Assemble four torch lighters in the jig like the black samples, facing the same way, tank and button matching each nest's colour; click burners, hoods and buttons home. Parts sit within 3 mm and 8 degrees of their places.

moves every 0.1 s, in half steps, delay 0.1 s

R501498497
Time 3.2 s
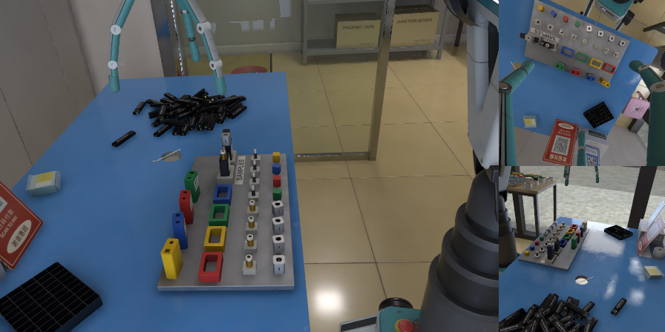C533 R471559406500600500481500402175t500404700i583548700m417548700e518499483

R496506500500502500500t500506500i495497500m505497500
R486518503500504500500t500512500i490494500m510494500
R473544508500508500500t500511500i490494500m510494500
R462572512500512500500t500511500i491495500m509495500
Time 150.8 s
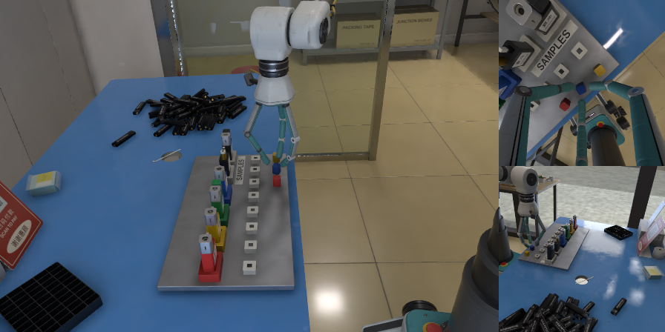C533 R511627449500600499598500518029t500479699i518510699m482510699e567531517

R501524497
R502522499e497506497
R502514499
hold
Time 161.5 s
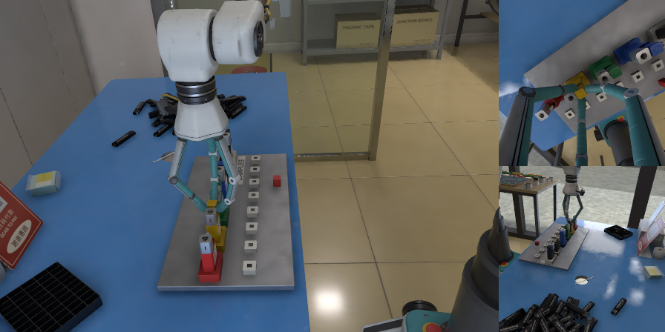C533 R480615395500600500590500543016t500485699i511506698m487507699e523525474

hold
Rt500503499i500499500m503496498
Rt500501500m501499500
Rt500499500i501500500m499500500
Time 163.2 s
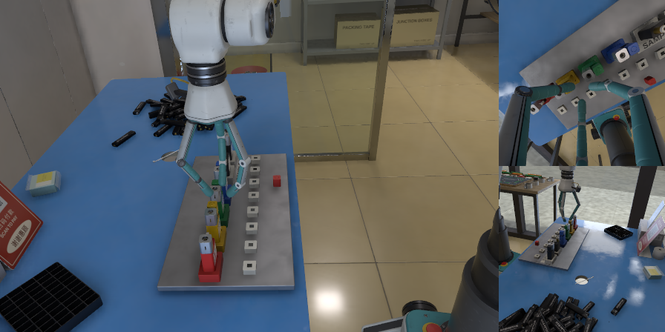C533 R485610402499600500590501543028t500480699i518510699m482510699e528521481

R576536600499496498500
R576538600
R576538600
R574542596502498499500
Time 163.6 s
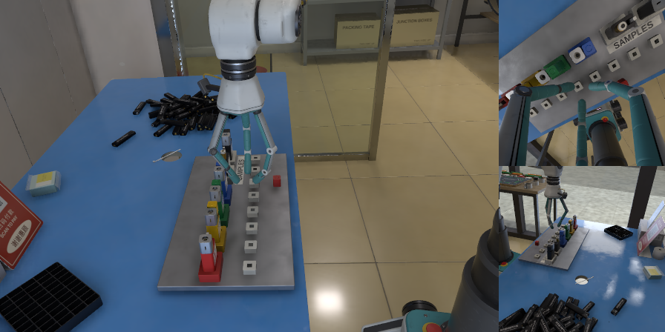C533 R496616418500600499590501545029t500479699i518510699m482510699e540524497

R570544589
R556544571502498499500
R539542547e550516537
R522528526e529510519
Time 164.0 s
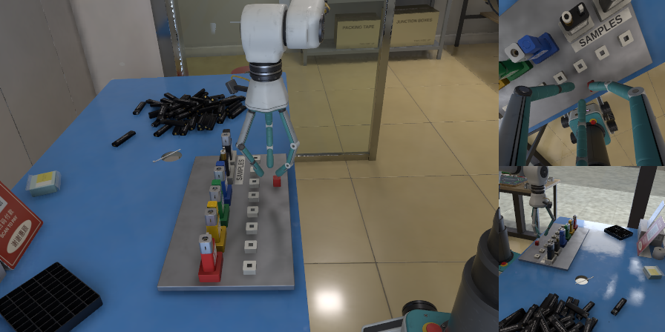C533 R507623433500600499589500545029t500479699i518510699m482510699e554529509

hold
R505504502
hold
hold
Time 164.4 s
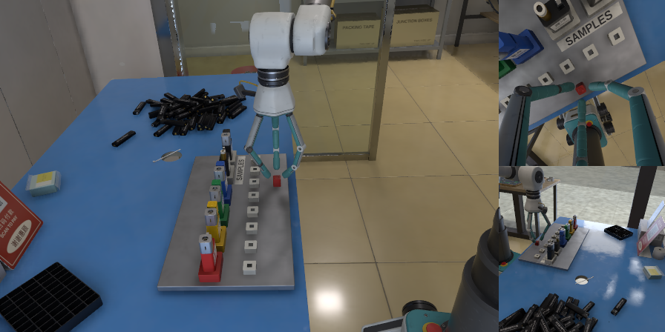C533 R510627436500600500589500546029t500479699i518510699m482510699e557530511

R501498497
R501504497500498500500
R500514496500494500500
R501522497
R501522497
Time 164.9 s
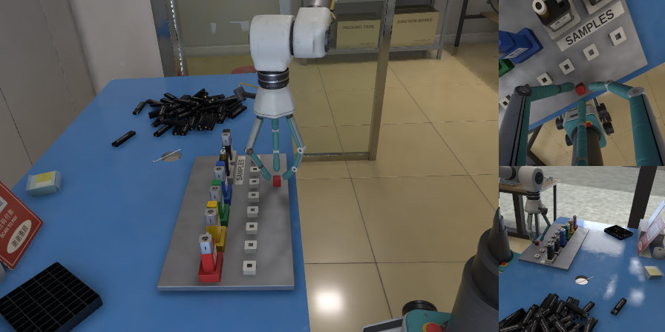C533 R510628436500600500588500547029t500479699i518510699m482510699e557530511

R501516497
hold
hold
R502500499
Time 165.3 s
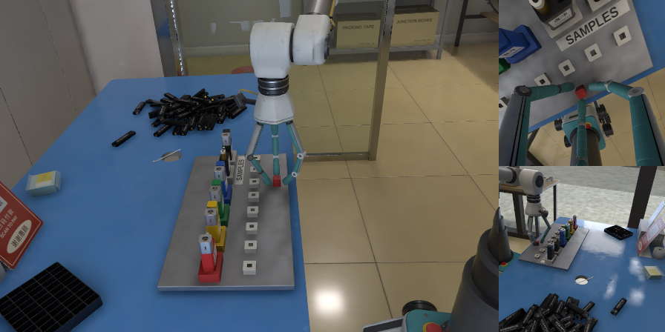C533 R510631436500600500588500548029t500479699i518510699m482510699e556532511

Rt500504500i496498500m505497500
Rt500510500i491495500m509495500
Rt500502500i496498499m504498499
Rt500505498i492495497m508495497
R500490496
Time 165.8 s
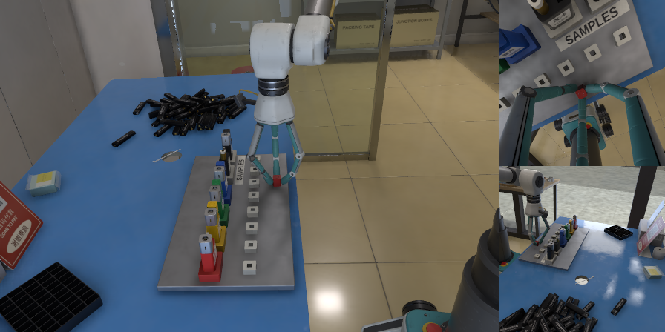C533 R510631436500600500588500548017t500484699i512507699m487508700e556532511

R498474490t500507498
R487458471t500504500i498499500m503496499
R473448444
R459446417t500504499
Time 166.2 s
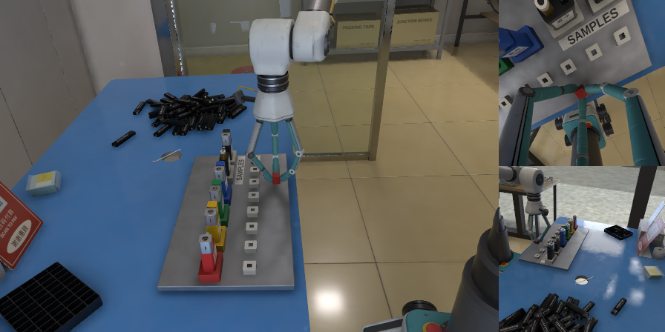C533 R510629436500600500588500548015t500485699i510506698m489508699e555531510

R449450397i497498499m504495498e416472429
R444454389e412474418
R442456383e413476411
R442456383e420480406
